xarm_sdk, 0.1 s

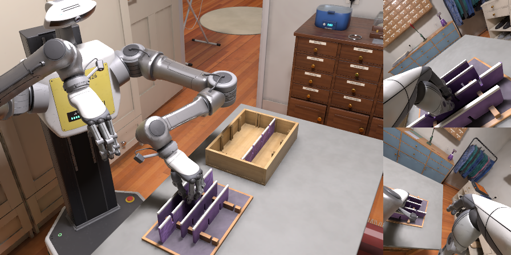R 549 -119 309, 0 0 -100, 100 0 0, 104, tips 9 -10 133, 25 112 135, 7 113 135, -11 113 131. L 649 72 68, 6 2 -100, -93 -36 -7, 2, tips 17 -41 135, 25 -59 136, 7 -59 136, -11 -59 132. Base. Camera 1366 -418 893, -68 49 -55, 60 80 -3
right.set_servo_cartesian([549.4, -119.3, 309.0, -179.9, 0.1, 90.0])
right.set_gripper_position(850)
right.move_thumb(8.8, -10.0, 133.1)
right.move_index(24.9, 112.2, 134.9)
right.move_middle(6.5, 112.7, 135.3)
right.move_ring(-11.4, 113.1, 131.4)
left.set_servo_cartesian([649.1, 72.2, 67.7, -176.3, 0.0, -68.7])
left.set_gripper_position(18)
left.move_thumb(16.8, -40.7, 135.1)
left.move_index(25.1, -59.0, 136.4)
left.move_middle(6.8, -59.2, 135.7)
left.move_ring(-11.5, -59.2, 131.7)
base.move(0.0, 0.0, 0.0)

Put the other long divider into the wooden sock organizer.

right.set_servo_cartesian([549.6, -119.3, 308.9, -179.9, 0.1, 90.0])
left.set_servo_cartesian([648.8, 72.4, 78.7, -176.3, 0.1, -68.7])
left.set_gripper_position(0)
left.move_thumb(17.8, -48.7, 132.1)
left.move_index(24.1, -54.0, 134.4)
left.move_middle(6.8, -58.2, 134.7)
left.move_ring(-11.5, -58.2, 130.7)
base.move(0.0, 0.1, 0.0)
